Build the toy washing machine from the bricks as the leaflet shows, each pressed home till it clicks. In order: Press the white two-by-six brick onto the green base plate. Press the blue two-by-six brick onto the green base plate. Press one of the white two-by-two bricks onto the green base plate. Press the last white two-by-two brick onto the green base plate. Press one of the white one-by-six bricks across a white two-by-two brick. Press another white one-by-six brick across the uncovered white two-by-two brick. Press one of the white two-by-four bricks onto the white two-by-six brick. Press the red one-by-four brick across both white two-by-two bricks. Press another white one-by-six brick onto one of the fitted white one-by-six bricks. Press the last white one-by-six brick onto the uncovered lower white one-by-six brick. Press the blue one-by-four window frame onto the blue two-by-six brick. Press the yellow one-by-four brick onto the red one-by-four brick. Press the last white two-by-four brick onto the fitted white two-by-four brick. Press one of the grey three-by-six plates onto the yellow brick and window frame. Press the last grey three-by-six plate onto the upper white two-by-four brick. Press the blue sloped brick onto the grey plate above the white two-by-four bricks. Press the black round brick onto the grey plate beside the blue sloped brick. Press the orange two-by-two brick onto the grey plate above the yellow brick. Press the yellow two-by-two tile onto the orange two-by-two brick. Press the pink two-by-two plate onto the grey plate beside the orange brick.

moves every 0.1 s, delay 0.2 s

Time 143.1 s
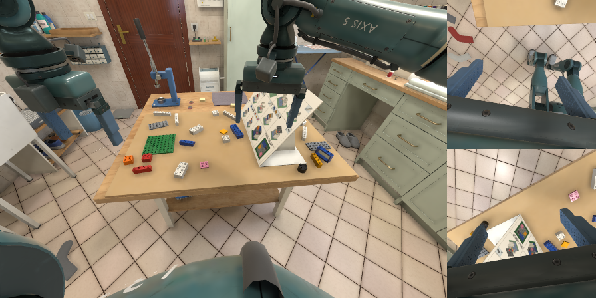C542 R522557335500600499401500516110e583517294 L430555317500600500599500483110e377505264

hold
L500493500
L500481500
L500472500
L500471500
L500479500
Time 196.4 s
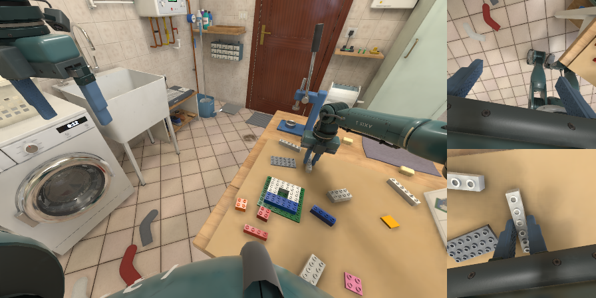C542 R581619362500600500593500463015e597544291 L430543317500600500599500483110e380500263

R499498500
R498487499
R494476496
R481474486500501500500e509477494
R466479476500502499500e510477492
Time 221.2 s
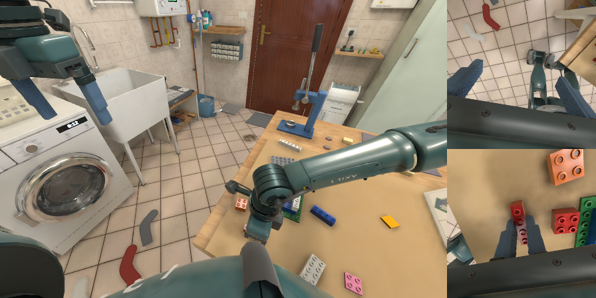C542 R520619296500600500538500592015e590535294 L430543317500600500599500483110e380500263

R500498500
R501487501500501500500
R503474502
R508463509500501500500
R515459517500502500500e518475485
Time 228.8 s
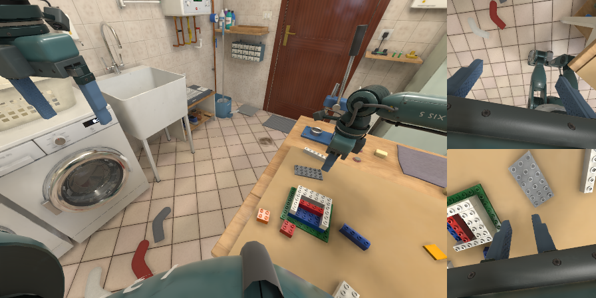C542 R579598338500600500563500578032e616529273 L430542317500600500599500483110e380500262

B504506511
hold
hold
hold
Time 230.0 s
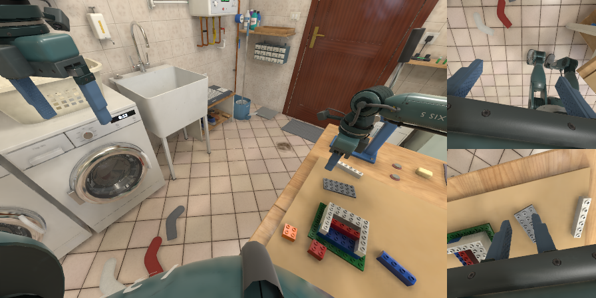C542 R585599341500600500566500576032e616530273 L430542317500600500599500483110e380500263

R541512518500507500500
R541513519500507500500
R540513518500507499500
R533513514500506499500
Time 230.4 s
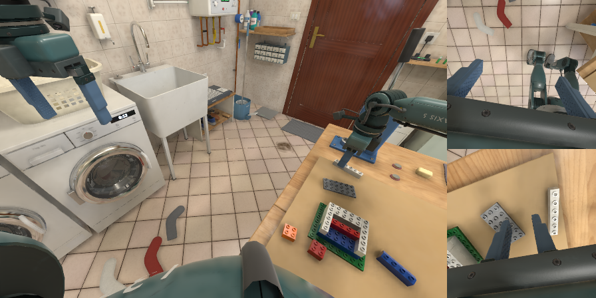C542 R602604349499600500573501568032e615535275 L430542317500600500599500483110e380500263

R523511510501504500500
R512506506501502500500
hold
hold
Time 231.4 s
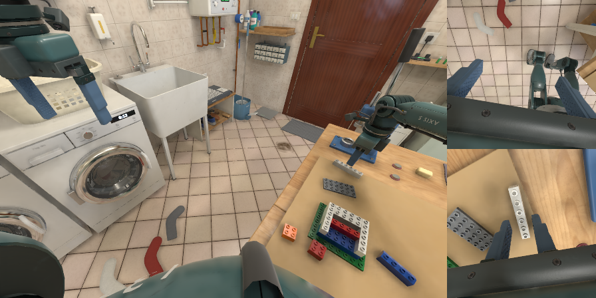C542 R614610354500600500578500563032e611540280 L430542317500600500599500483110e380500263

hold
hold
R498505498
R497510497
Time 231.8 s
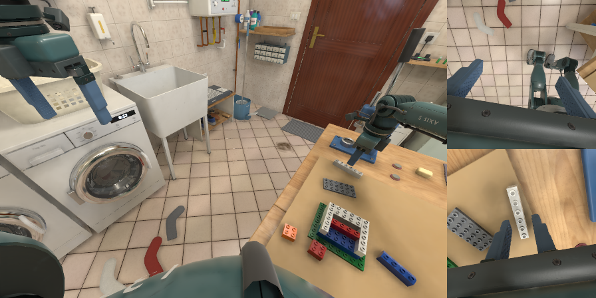C542 R615609355500600500578500563032e610540280 L430542317500600500599500483110e380500263

R498515498
R500516499
R500514500
R500511500
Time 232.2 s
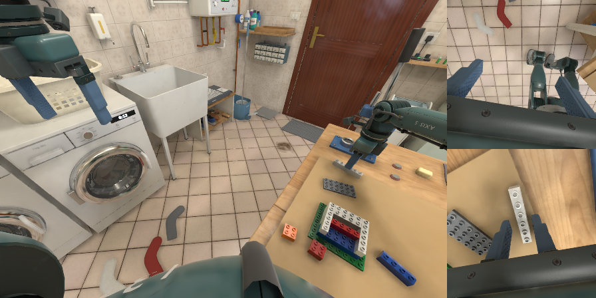C542 R614614354500600500578500563032e611542280 L430542317500600500599500483110e380500263

R500508500
R500505500
hold
hold
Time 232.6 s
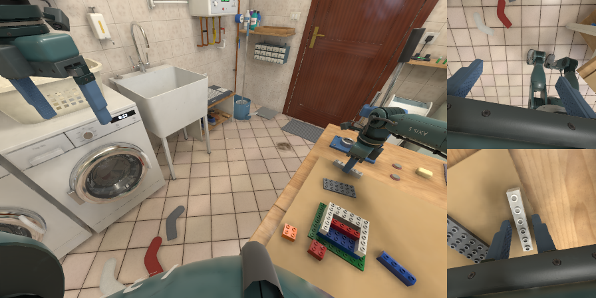C542 R614618354500600500578500563032e610544281 L430542317500600500599500483110e380500263

R500500500499500499468
hold
R500500501500500500500
hold
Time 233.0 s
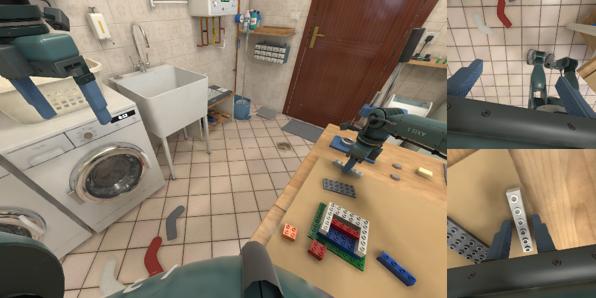C542 R614619354501600499578500563027e610544281 L430542317500600500599500483110e380500263

R500500500
hold
R499499499500501500500
R496491496500505500500
R492482491500510500500
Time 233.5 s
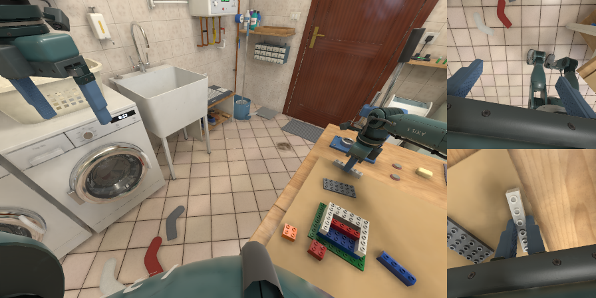C542 R614619354500600500578500563015e610545281 L430542317500600500599500483110e380500263

R486479484500515500500
R481483478500517500500e517481479
R478487475500519500500e516484479
R477489474500520501500e514488481
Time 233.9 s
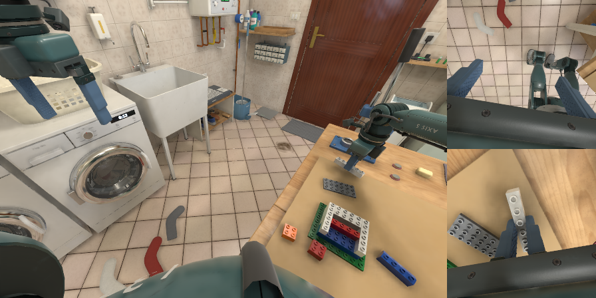C542 R611613350501600500586500552015e614540277 L430542317500600500599500483110e380500263

R476491474500520501500e512490482
R476492474500519500500
R476493473499519500500
R477493473499520501500
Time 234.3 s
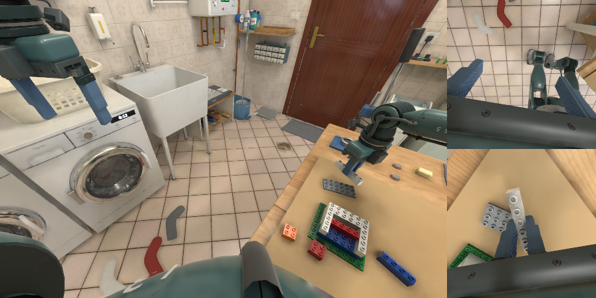C542 R601608339500600500597499526015e620534268 L430542317500600500599500483110e380500263

R476493474500520501500
R476494474500519500500
R476494473499519500500
R476495473499520501500
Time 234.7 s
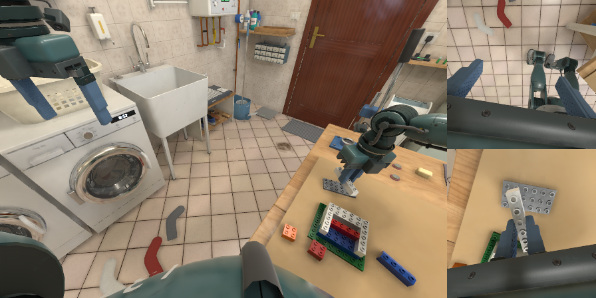C542 R591605328500600500600500498015e624532262 L430543317500600500599500483110e380500263

R477496474500520501500e503495492
R476496474500520500500
R476497473500519500500
R477500473500519501500
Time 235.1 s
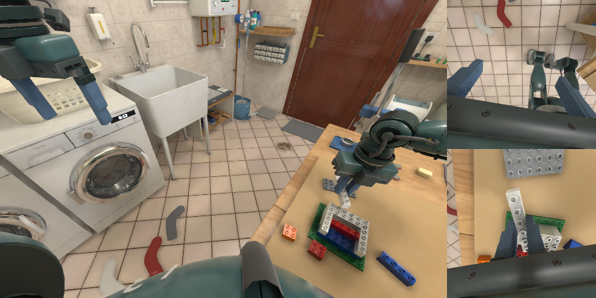C542 R581603317500600500595499470015e625530258 L430543317500600500599500483110e380500263

R480505477499518501500
R483510482499516501500
R489508489499510500500
R496503496500503500500
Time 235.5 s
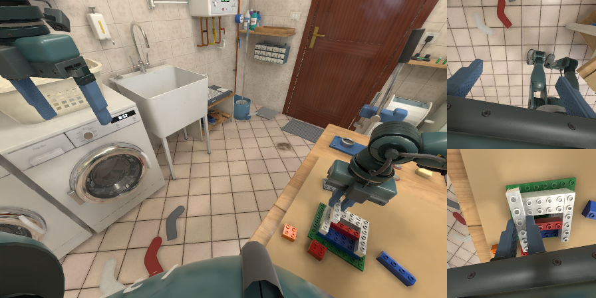C542 R572603306500600500584500445015e626530256 L430543317500600500599500483110e380500263

hold
hold
R501502500
R502503500
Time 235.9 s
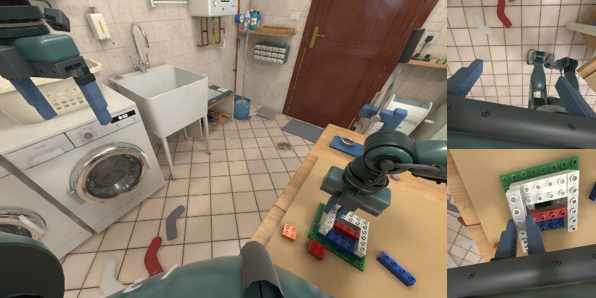C542 R569605303500600499579499439015e626531257 L430543317500600500599500483110e380500263

R502504500
R501503500
R500503500
R500503500
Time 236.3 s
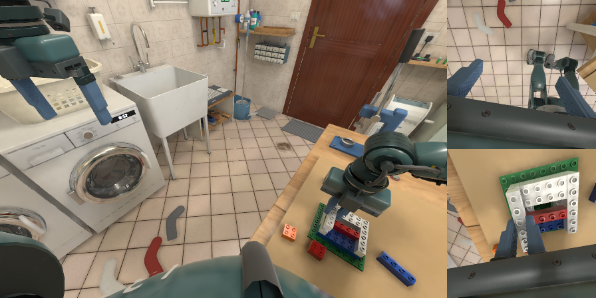C542 R570606303500600499579499439015e626531257 L430543317500600500599500483110e380500263

R500507500
R500511500
R500512500
hold
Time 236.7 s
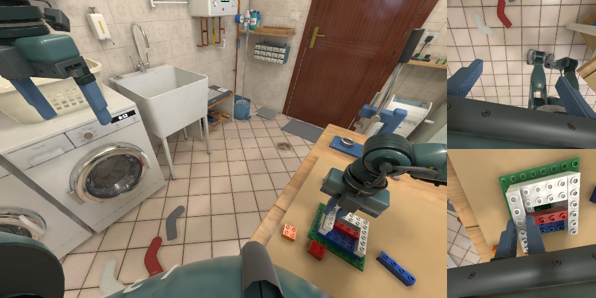C542 R570607303500600499579500439015e626532257 L430543317500600500599500483110e380500263

hold
hold
R500507500
R500503500e499497501
R499502500500501500500
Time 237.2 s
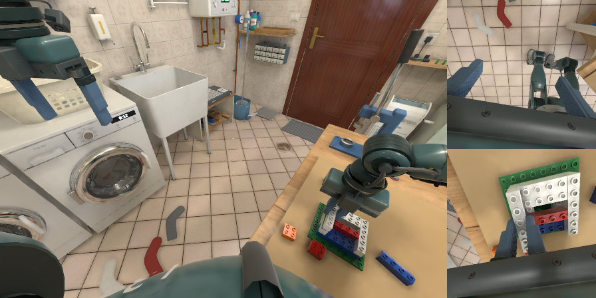C541 R570607303500600500579500439015e626532257 L430543317500600500599500483110e380500263

R498502500
R498503500
R499504500
R500507500
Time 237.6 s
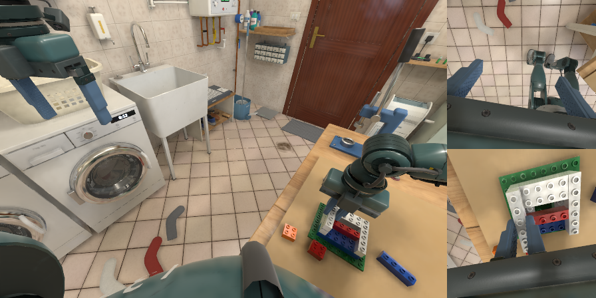C542 R570607303501600500579499438015e626531257 L430542317500600500599500483110e380500263

R500510500
R500510500
hold
hold
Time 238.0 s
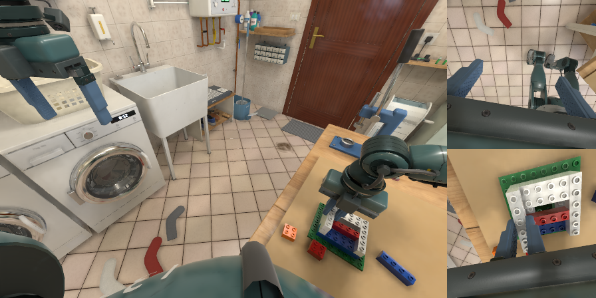C542 R570608303501600500579499438015e626531258 L430543317500600500599500483110e380500263

R500512500
R500513500
R500508500
R500501500499501501510
R500500500499501501508
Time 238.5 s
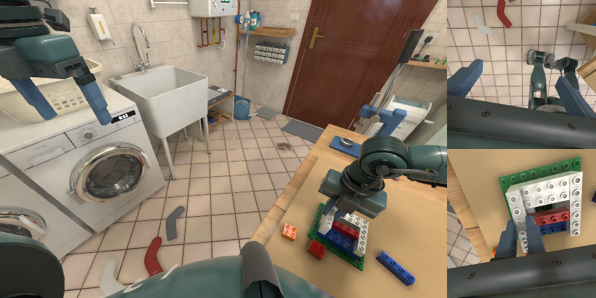C541 R570608303501600500579499438015e626531258 L430543317500600500599500483110e380500263

hold
R500499499
R500497500
R501487500
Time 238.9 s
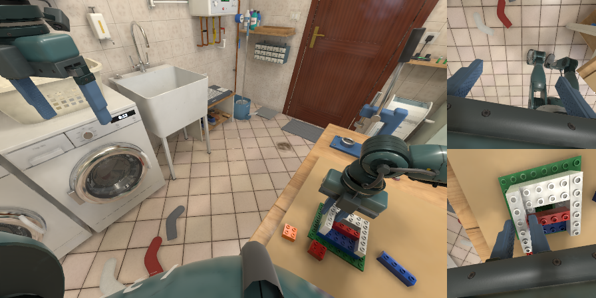C542 R570608303500600499578499438023e626531257 L430542317500600500599500483110e380500263

R504475500500500500509
R514465501
R526460503500499500500
R536461504
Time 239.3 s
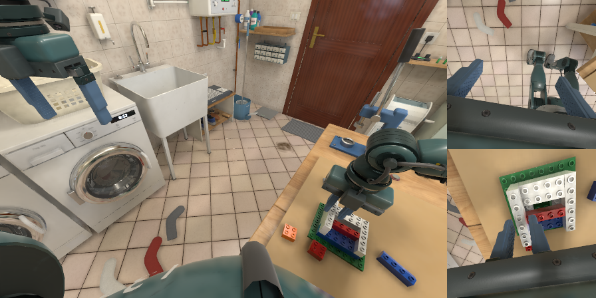C542 R570602303500600499578500437024e626530255 L430542317500600500599500483110e380500263

R539465504e507496474
R535473503e505497479
R527480502500500499500
R515489502
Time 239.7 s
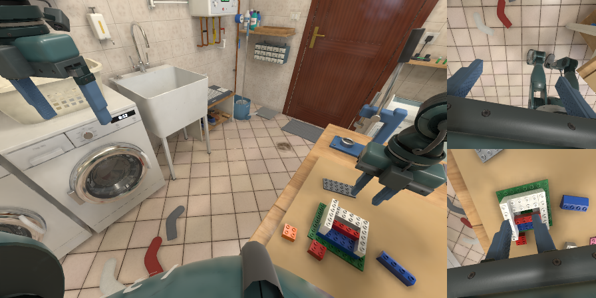C542 R584586304500600500579500438032e630528245 L430542317500600500599500483110e380500263

R506496501
hold
hold
hold
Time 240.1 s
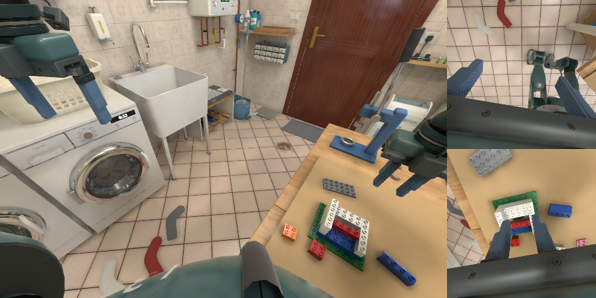C542 R591580305500600500579500438032e631527241 L430542317500600500599500483110e380500263

hold
R499501500
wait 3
B499498497
B498494488
B496488476
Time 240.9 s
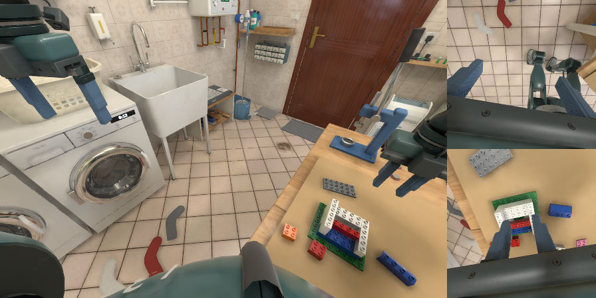C542 R591581305500600500579499438032e631527241 L430542317500600500599500483110e380500263

B493481463
B491476451
B489471442
B487468435
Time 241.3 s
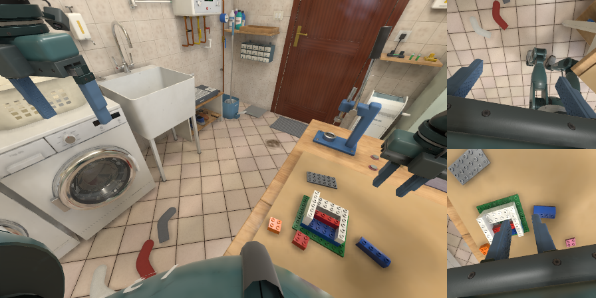C542 R591581305501600499579499438032e629527244 L430542317500600500599500483110e378500261

B486466431
B486465429
B486466430
B487468434
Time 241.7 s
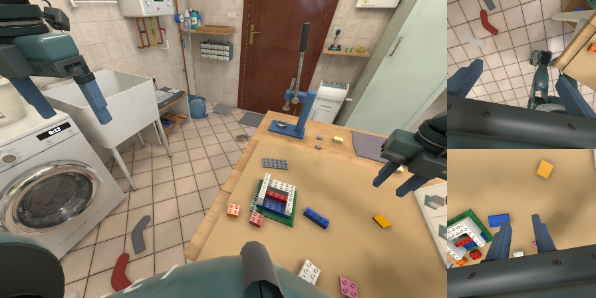C542 R591581305500600500579500438032e628527245 L430542317500600500599500483110e377500260

B488470439
B490474447
B492479457
B494485469
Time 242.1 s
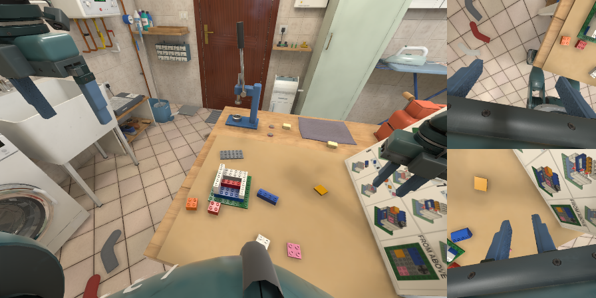C542 R591581305500600500579500438032e629527244 L430542317500600500599500483110e378500261

B497491482
hold
hold
hold
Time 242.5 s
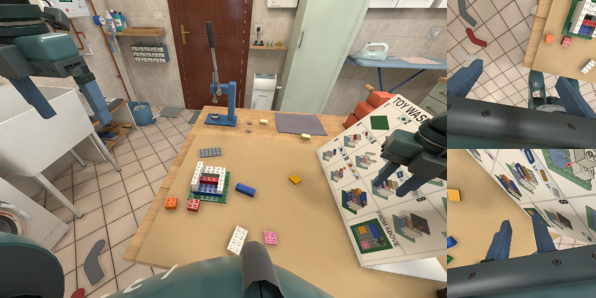C542 R591581305500600500579500438032e630527241 L430542317500600500599500483110e380500263

hold
hold
hold
hold
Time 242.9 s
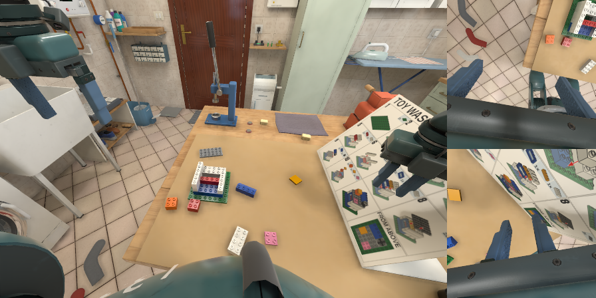C542 R591581305500600500579500438032e631527241 L430542317500600500599500483110e380500263

R500487500
R501472500
R504458500
R507451500
R514448501
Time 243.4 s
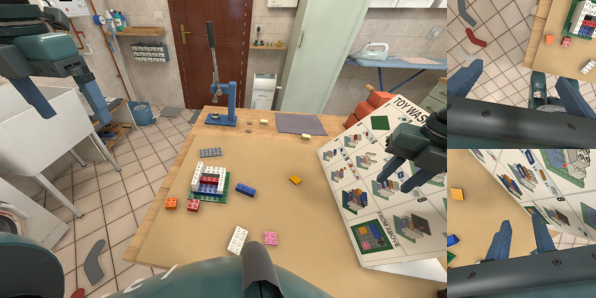C542 R591575305500600500579500438032e630526241 L430542317500600500599500483110e380500263

R522451501e496485499
R533463502
R544475503
R552488504
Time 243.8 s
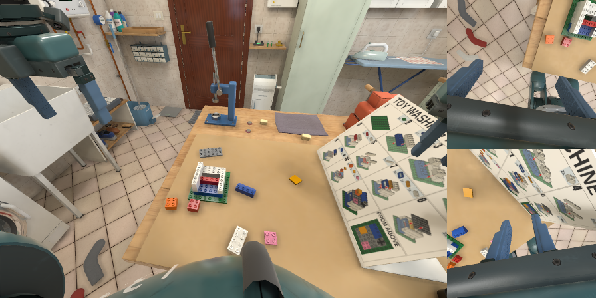C542 R597554306500600500579500438032e629521241 L430542317500600500599500483110e380500263

R555497504
R555501504
R556502505
R556503505e499498503
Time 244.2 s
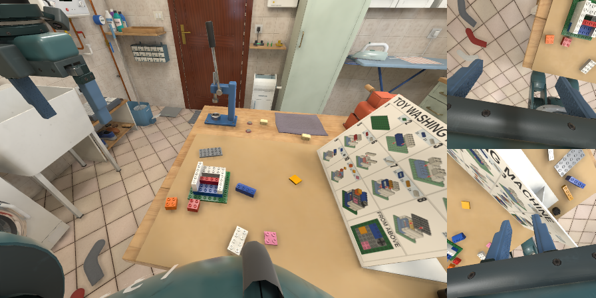C542 R617547307500600500579500438032e630521239 L430542317500600500599500483110e380500263

R555506504
R548518504
R539534504
R529546503
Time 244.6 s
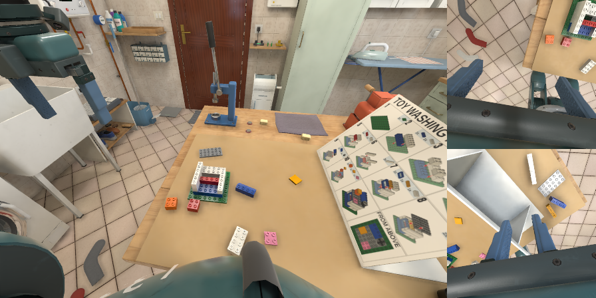C542 R640548309499600500579500438032e629521240 L430542317500600500599500483110e380500263

R520552502500499499500
R513554501
R509555501
R505555501
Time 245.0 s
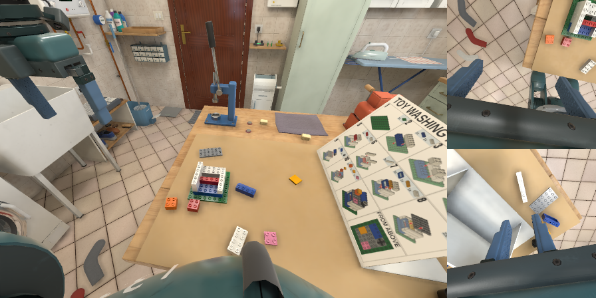C542 R653565310500600500579500439032e631527240 L430542317500600500599500483110e380500263

R503555501
R502554500e501510500
R501553500e500509501
R500545500e500509503
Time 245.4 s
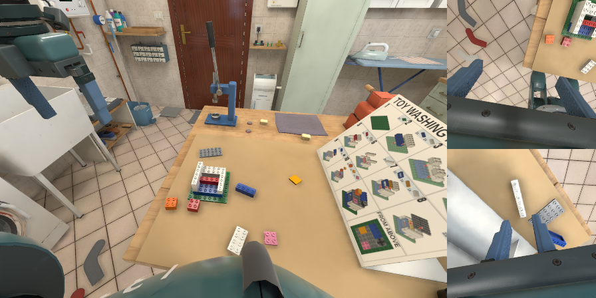C542 R656588311500600500579500439032e632534239 L430542317500600500599500483110e380500263

R500535500e500508506
R500519500
hold
hold
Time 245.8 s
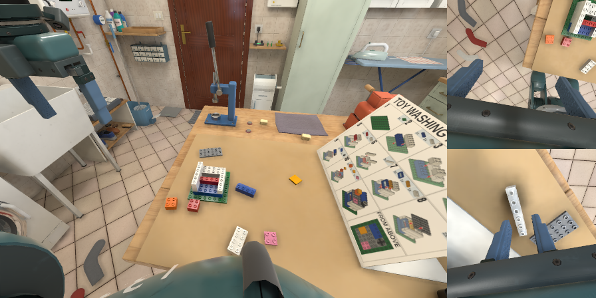C542 R656608310500600500579500439032e632537241 L430542317500600500599500483110e380500263

hold
hold
hold
R500499501
hold
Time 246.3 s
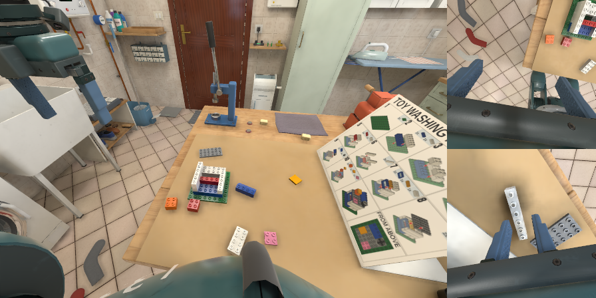C542 R656609310500600500579500439032e632538241 L430542317500600500599500483110e380500263

hold
hold
R496501502
R493503503500500501500
R494507502
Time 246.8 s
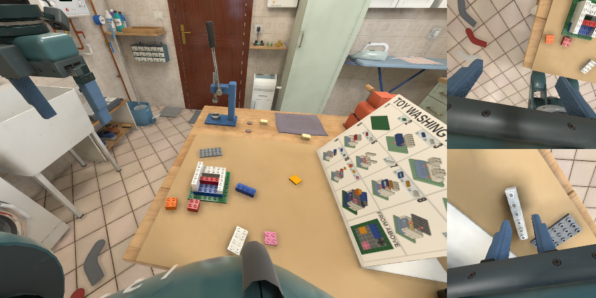C542 R656609311500600500579500439032e632538241 L430542317500600500599500483110e380500263

R498510500
R500513499
R500514499
R500513500
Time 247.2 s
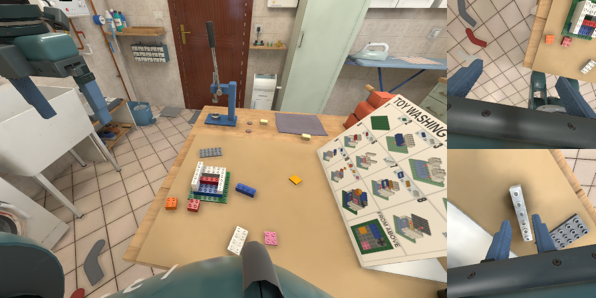C542 R654612311499600500579501439032e632538242 L430542317500600500599500483110e380500263

R500511500
R500508500
R500505500
hold
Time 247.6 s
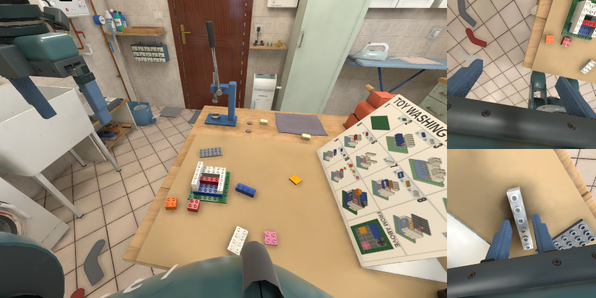C542 R654618311499600500579501439032e631540243 L430542317500600500599500483110e380500263

hold
R500500500500500500469
hold
hold
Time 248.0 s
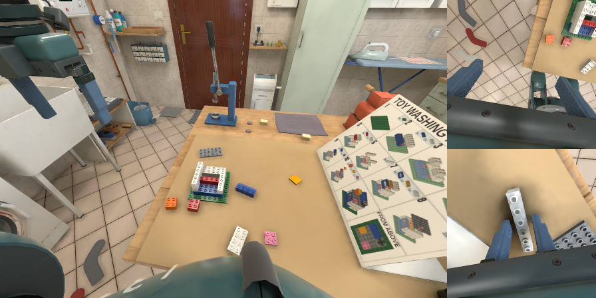C542 R654618311499600500579501439031e631540243 L430542317500600500599500483110e380500263

hold
hold
hold
R500497500
R500486500
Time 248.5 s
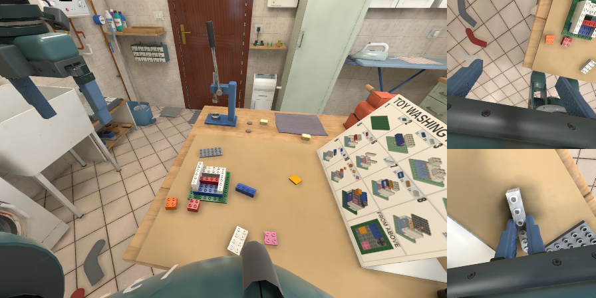C542 R654619311499600500579501439015e631540243 L430542317500600500599500483110e380500263

R500472500
R500458500500498500500
R500448500499497500500
R499444500499497500500
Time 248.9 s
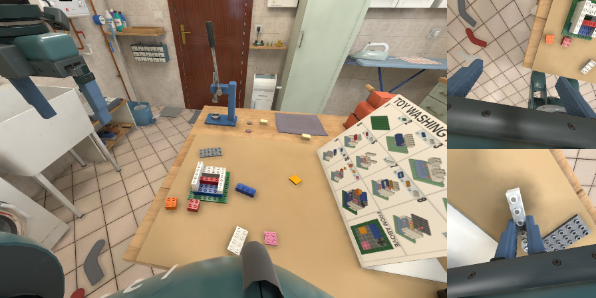C542 R654611311499600500579501439015e632539242 L430542317500600500599500483110e380500263

R499444500500497500500e499484497
R498444500500497500500
R496444501499497500500
R491445502499496500500
